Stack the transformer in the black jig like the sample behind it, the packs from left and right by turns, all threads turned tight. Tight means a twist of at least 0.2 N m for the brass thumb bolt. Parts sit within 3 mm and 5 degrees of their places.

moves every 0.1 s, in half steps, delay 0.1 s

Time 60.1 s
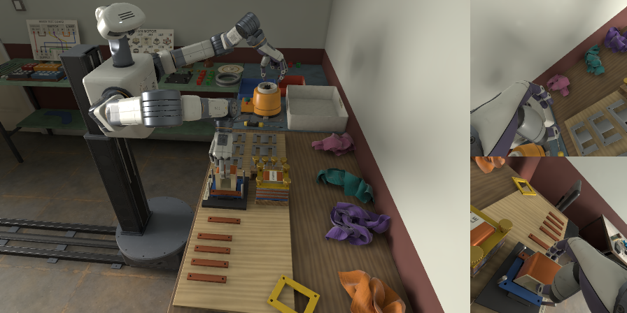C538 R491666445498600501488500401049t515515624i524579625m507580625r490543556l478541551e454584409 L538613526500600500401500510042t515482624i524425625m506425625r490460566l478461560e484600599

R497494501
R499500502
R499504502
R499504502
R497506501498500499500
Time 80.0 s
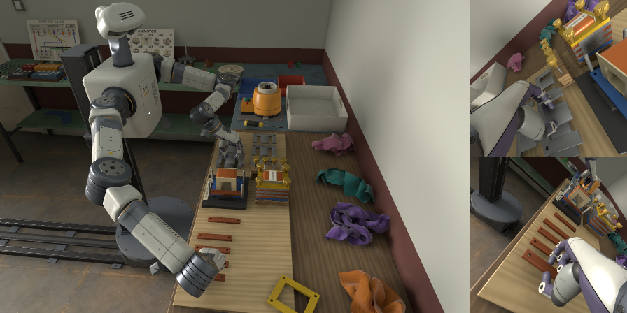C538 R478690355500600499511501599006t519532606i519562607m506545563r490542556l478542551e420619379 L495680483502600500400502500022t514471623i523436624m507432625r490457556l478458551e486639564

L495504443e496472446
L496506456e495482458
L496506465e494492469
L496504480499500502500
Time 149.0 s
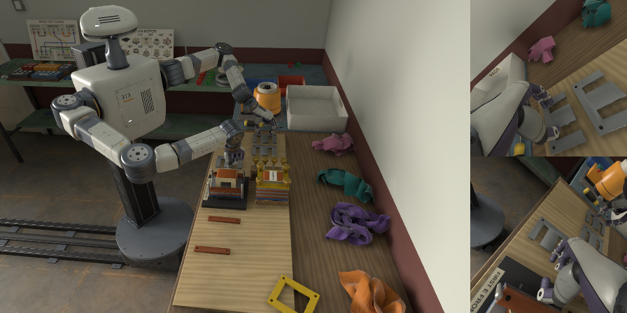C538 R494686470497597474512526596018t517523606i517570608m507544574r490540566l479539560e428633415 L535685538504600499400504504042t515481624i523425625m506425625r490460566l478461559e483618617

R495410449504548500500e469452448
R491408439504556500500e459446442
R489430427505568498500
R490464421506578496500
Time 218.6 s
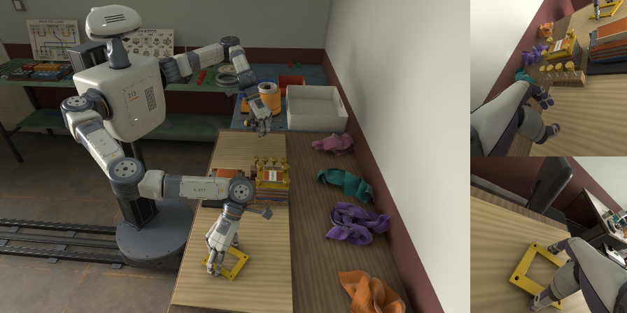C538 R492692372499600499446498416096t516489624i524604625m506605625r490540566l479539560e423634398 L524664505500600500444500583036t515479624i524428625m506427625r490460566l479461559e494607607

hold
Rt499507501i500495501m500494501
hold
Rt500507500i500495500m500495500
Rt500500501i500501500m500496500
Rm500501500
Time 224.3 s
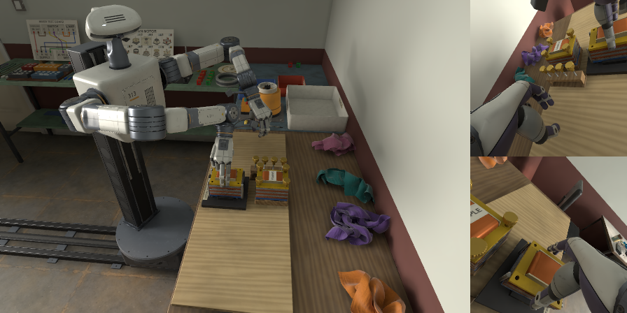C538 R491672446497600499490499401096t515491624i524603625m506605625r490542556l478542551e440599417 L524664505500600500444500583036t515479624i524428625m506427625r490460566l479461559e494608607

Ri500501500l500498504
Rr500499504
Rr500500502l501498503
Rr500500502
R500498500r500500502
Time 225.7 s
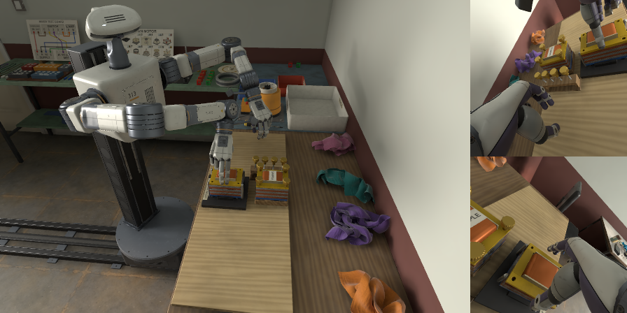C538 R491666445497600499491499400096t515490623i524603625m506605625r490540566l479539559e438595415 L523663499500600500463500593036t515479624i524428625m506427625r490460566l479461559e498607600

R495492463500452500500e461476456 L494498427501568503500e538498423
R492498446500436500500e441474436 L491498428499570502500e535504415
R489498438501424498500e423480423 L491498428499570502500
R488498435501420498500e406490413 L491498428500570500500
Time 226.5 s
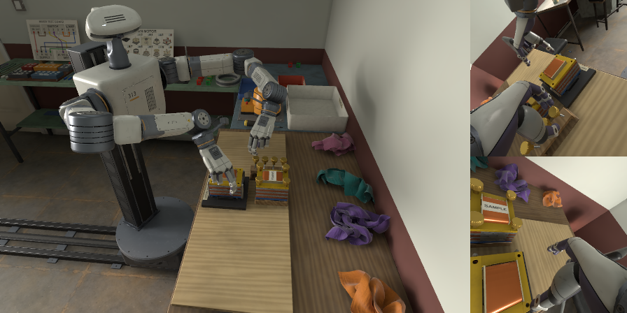C538 R488665423499600498576500436096t515490623i524603625m506605625r490540566l479539560e405591387 L520663470497600502553500585036t515479624i524428625m506427625r490460566l479461559e510612563

R488496435501416498500 L500508491
R488498440502424501500e415512470
R493500444502432501500e439504483
R495500449501438498500e453508487
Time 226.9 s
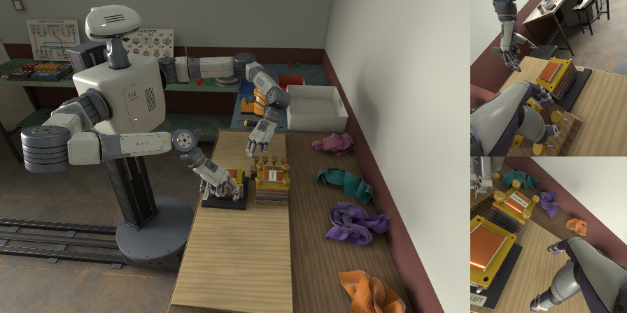C538 R485664410499600498599500487096t515490623i524603625m506605625r490540566l479539560e387594380 L520665468498600502559500581036t515479624i524428625m506427625r490460566l479461559e510613561

R493500453501442498500e465530486
R493500453500442500500e474554484
R493500453500440500500e487572485
R493500448500434500500e502580490
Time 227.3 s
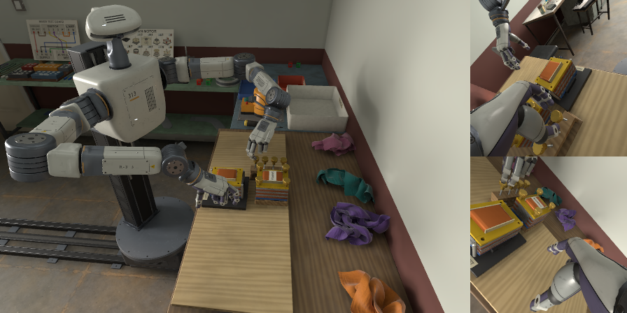C538 R484664401500600499596500528096t515490623i524603625m506605625r490540566l479539560e382604377 L520665469498600502559500581036t515479624i524428625m506427625r490460566l479461559e510613561

R489500442500426500500e517572497
R489500438500420500500
R490500436500416500500
R491500437500416500500
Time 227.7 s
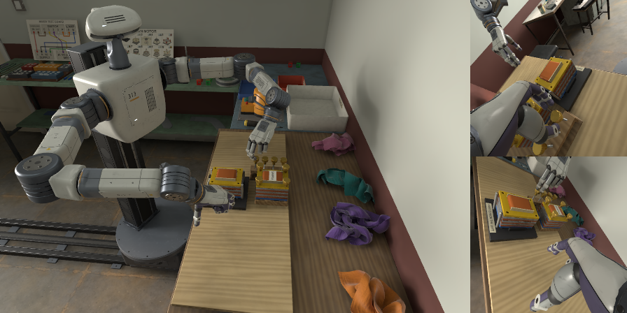C538 R482664390500600500574500567096t515490623i524603625m506605625r490540566l479539560e385614377 L520665469498600502559499581036t515479624i524428625m506427625r490460566l479461559e510613561

R491500439499418502500
R492500446499428502500e596496535
R493500457497442501500e586488537
R495500472497464501500e558490527
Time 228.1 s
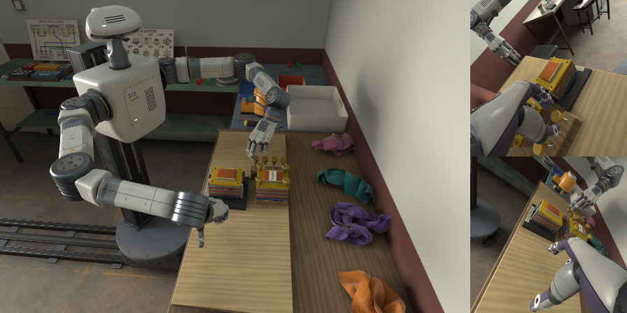C538 R480664378501600502527498596096t515490623i524603625m506605625r490540566l479539560e403616382 L520665469498600502559499581036t515479624i524428625m506427625r490460566l479461559e510613561

R497498488497484501500e530494516
Re510496502
hold
hold
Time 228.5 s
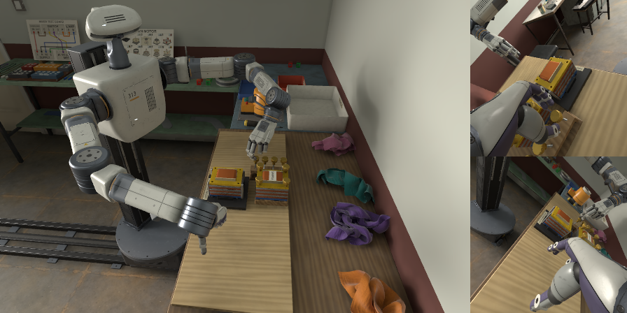C538 R480664374500600501511499599096t515490623i524603625m506605625r490540566l479539560e410615386 L520665469498600502559499581036t515479624i524428625m506427625r490460566l479461559e510613561

hold
L500512500498500499500
L500524500496502500500
L500530500
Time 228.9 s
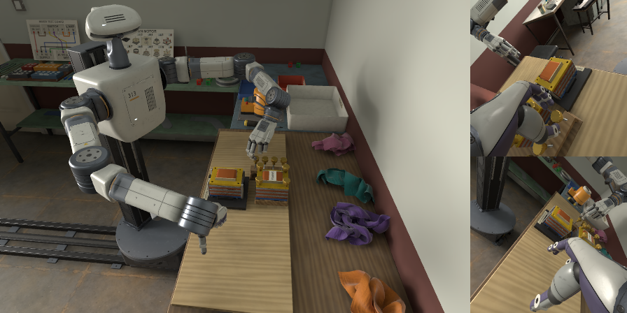C538 R480664374500600501511499599096t515490623i524603625m506605625r490540566l479539560e410615386 L520666469498600502559500581036t515479624i524428625m506427625r490460566l479461559e510613561

L500524500498500499500
L500514500
hold
hold
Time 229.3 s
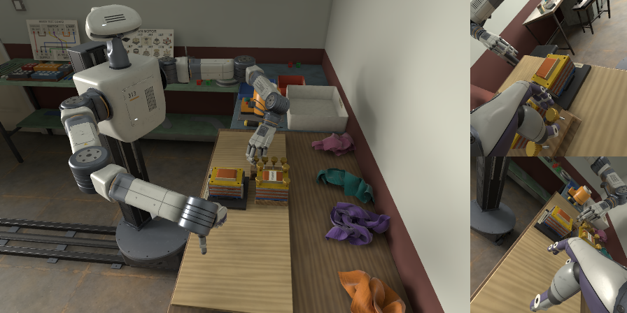C538 R480664374500600500511500599096t515490623i524603625m506605625r490540566l479539560e410615386 L520671468498600500559501581036t515479624i524428625m506427625r490460566l479461559e510616562

Lt500495500i500504500m500505500
L500502500
Li500504500m500505500
Lt500496500i500504500m500505500
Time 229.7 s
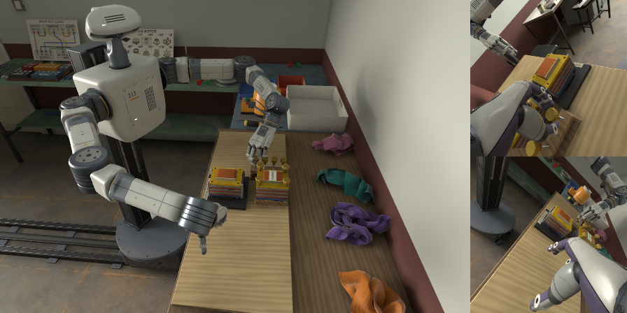C538 R480664374500600500511500599096t515490623i524603625m506605625r490540566l479539560e410615386 L520671469498600500559501581028t515475624i524432625m506432625r490460566l479461559e510616562

Lt500497500i500504500m500505500
Lt500497500i500504500m500505500
Lt500496500i500504500m500505500
Lt500501500i500504500m500499500
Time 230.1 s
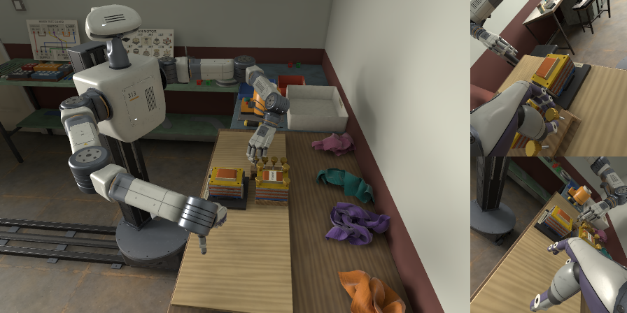C538 R480664374500600500511500599096t515490623i524603625m506605625r490540566l479539560e410615386 L520671468498600500559501581022t515473624i524435625m506436625r490460566l479461559e510616562

Lt500496499i500501500m500502499
Lt501488497i499504499m500505498r500499498l500500498
Lt502481495i498506498m500509497r500500497
Lt501486496i499506498m500507497l501500497
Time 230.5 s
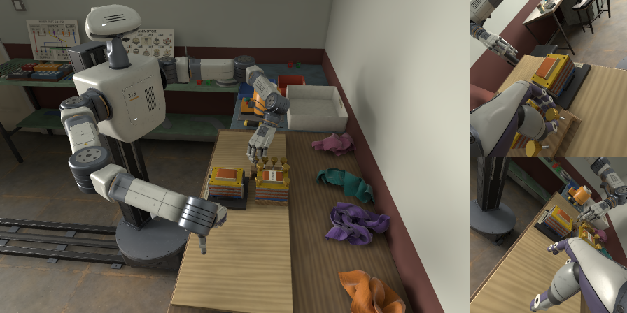C538 R480664374500600500511500599096t515490623i524603625m506605625r490540566l479539560e410615386 L520671468498600500559501581019t515471624i524436626m506437625r490460564l479461558e510616562

Lt501486496i499507498m500508497r500500497
Lr500500497l501499498
Ll501500498
Li499508498r500500497l500500498
hold
Lt501485496m499508497r500499497l500500498
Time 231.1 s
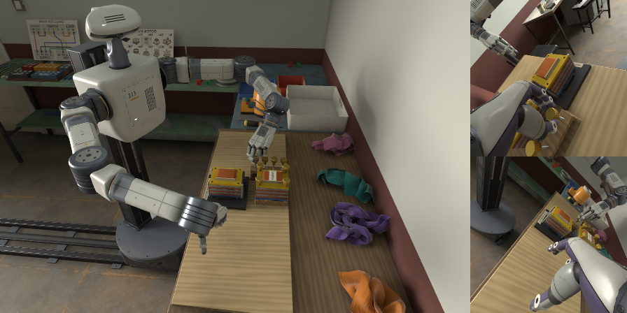C538 R480664374500600500511500599096t515490623i524603625m506605625r490540566l479539560e410615386 L520671468498600500559501581019t516471624i524437625m507438625r490460559l479460554e510616562

Lt501484495l500499498
L500492500i498508497l500499498
L502476501t501483495m500508497r499499498
L502454501l500499499
R500500500 L501438498t501483495m500509497r499499499l500499499
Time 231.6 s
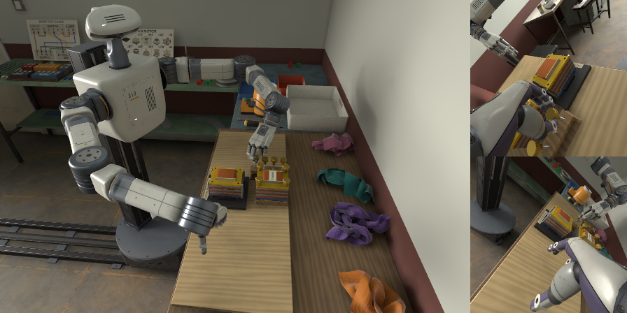C538 R480664374500600500511500599096t515490623i524603625m506605625r490540566l479539560e410615386 L520668469498600500559501581018t516470624i524437625m506438625r490459557l479459552e510615562

L493432486t501482494i499510497m500509496r500498499e500462487
L480432462t501481494m500510496
L466440439
L456446418
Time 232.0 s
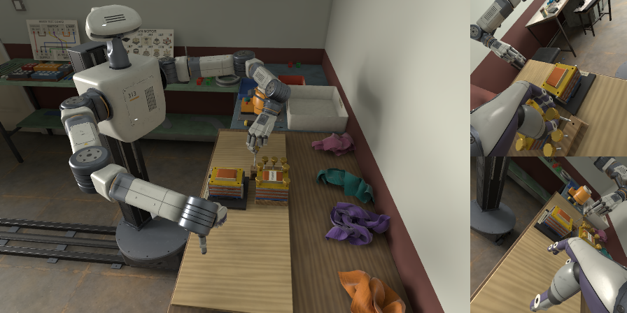C538 R480664374500600500511500599096t515490623i524603625m506605625r490540566l479539560e410615386 L518656465498600500559501581018t516470624i524437625m507438625r490457556l478459551e510609559

L450456407501500498500e490472421
L447466403499500497500e485470416
L449478409
L456488423
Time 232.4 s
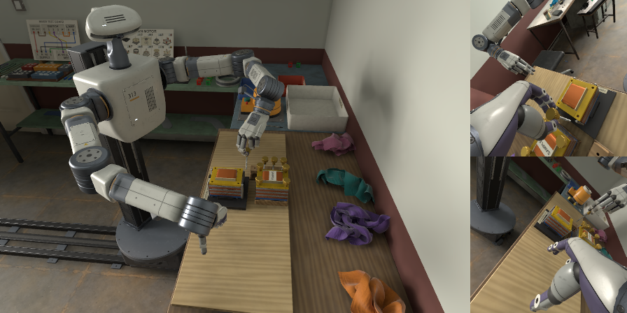C538 R480664374500600500511500599096t515490623i524603625m506605625r490540566l479539560e410615386 L508646445499600500559500581018t515470624i525437625m507438625r490457556l478459551e508603539

L470502445
L485520471499500497500
L494526489
hold
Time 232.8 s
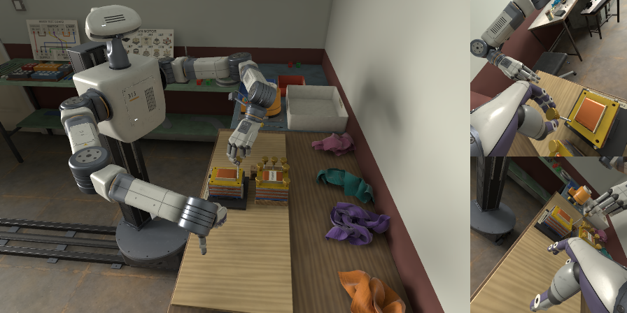C538 R480664374500600500511500599096t515490623i524603625m506605625r490540566l479539560e410615386 L502648435500600500559500581018t515470624i525437625m507438625r490457556l478459551e506604532

hold
hold
L500502500
L500506500498500499500
L500510500
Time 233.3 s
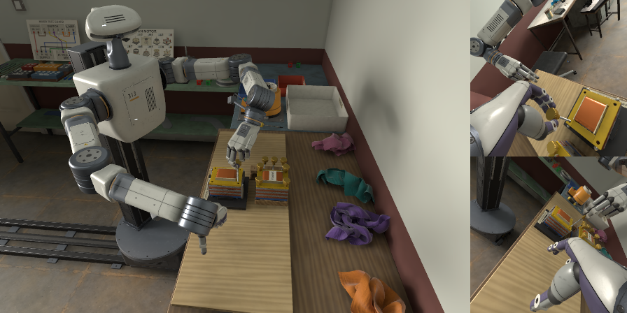C538 R480664374500600500511500599096t515490623i524603625m506605625r490540566l479539560e410615386 L502649435500600500559500581018t515470624i525437625m507438625r490457556l478459551e506605532

L500510500496500498500
L500512500
L500512500
L500512500
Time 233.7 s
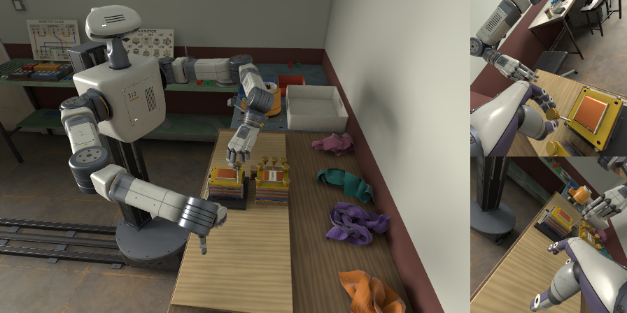C538 R480664374500600500511500599096t515490623i524603625m506605625r490540566l479539560e410615386 L502651434501600498559501581018t515470624i525437625m507438625r490457556l478459551e506606533

L500510500e500498500
L499512502
L500510500
L500512500
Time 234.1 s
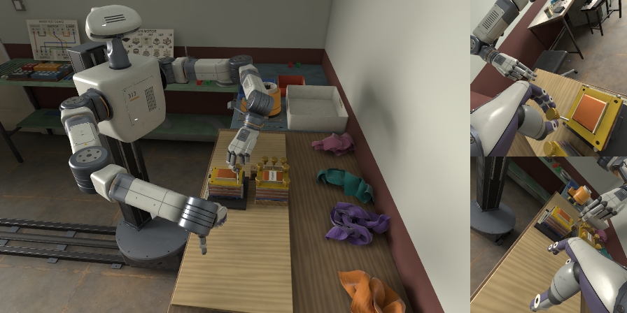C538 R480664374500600500511500599096t515490623i524603625m506605625r490540566l479539560e410615386 L502654435501600498559501580018t515470624i525437625m507438625r490457556l478459551e507607533

L500512500
L500512500
L500512500t502480494
L500512500
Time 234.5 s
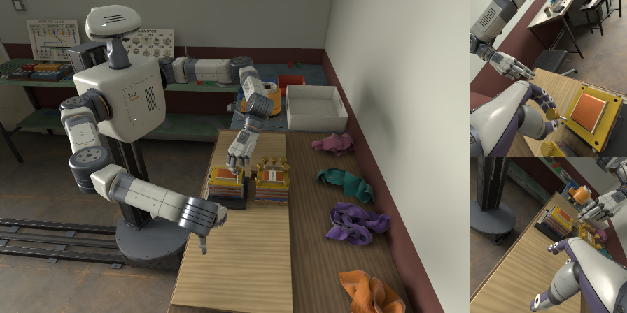C538 R480664374500600500511500599096t515490623i524603625m506605625r490540566l479539560e410615386 L502656434501600498559501581018t515470624i525437625m507438625r490457556l478459551e507608533

L500512500
L500512500
L500512500
L500512500
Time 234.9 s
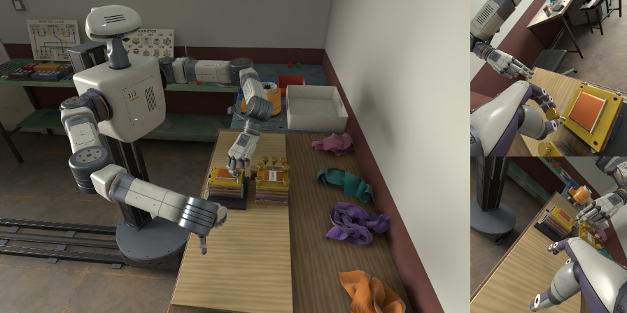C538 R480664374500600500511500599096t515490623i524603625m506605625r490540566l479539560e410615386 L502659434501600498559501581018t516470624i525437625m507438625r490457556l478459551e507610533

L500510500
L500512500
L500512500
L500512500
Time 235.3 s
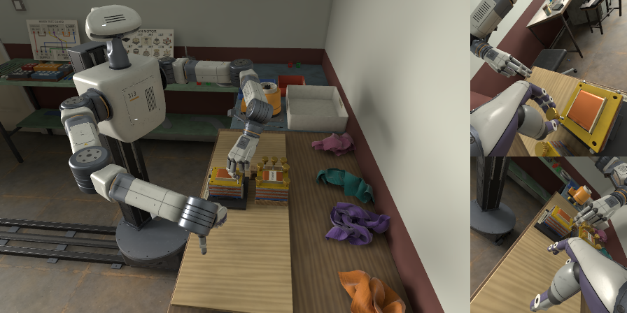C538 R480664374500600500511500599096t515490623i524603625m506605625r490540566l479539560e410615386 L502661434501600498559501581018t516470624i525437625m507438625r490457556l478459551e507611533

L500510500
L500510500
L500512500
L500512500
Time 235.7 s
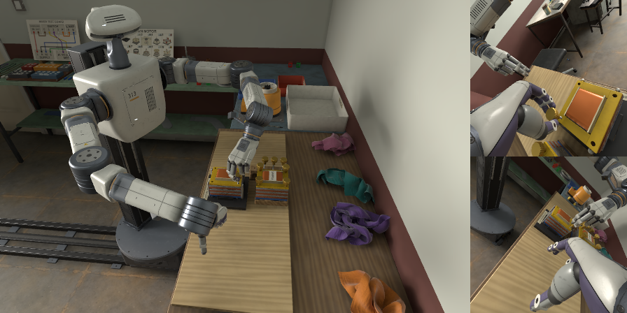C538 R480664374500600500511500599096t515490623i524603625m506605625r490540566l479539560e410615386 L502663434501600498559501581018t516470624i525437625m507438625r490457556l478459551e507612533

L500512500
L500512500e500500500
hold
hold
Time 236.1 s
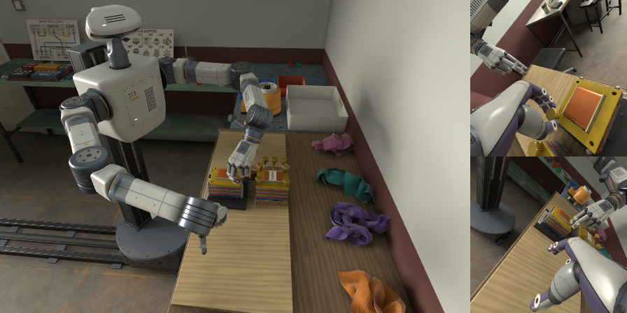C538 R480664374500600500511500599096t515490623i524603625m506605625r490540566l479539560e410614386 L502666435501600498559501581018t516470624i525437625m507438625r490457556l478459551e507613533

L500504500
hold
L500500500
hold
hold
hold
L500500500
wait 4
Lt501490497i498505498m499505498
L500502500t500499500i500501500m500501500
Lt500502500i500498500m500498500
Lt500504500i501496500m501496500
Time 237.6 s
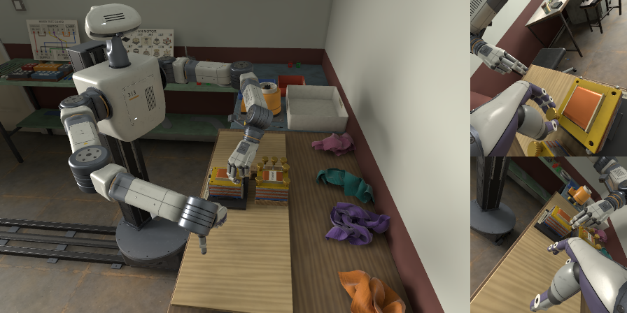C538 R480664374500600500511500599096t515490623i524603625m506605625r490540566l479539560e410614386 L502666435501600498559501580020t516472625i525436625m506438625r490457556l478459551e507613533

L500504500t500508500i500491500m500489500r500501502l500501501
Lt500508500i499491500m500489500r500503503l500501504
Lt500504500i499495500m500493500r500501505l500501503
Li499499500m500499500r500501503l501501506
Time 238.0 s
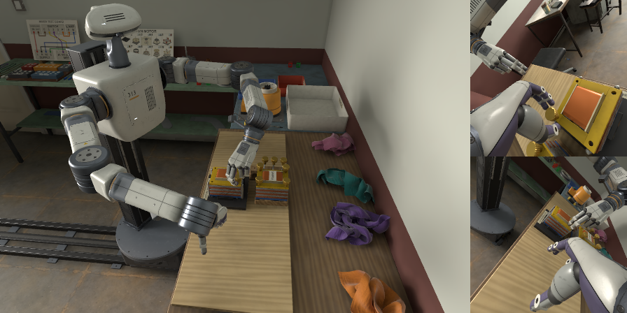C538 R480664374500600500511500599096t515490623i524603625m506605625r490540566l479539560e410614386 L502666435501600498559501581037t516479625i525428625m507427625r490459558l478460553e507613533

Lr500499505l501501504
L500498500t499499500r500501505l501501504
L500486500r500501505
L500466500
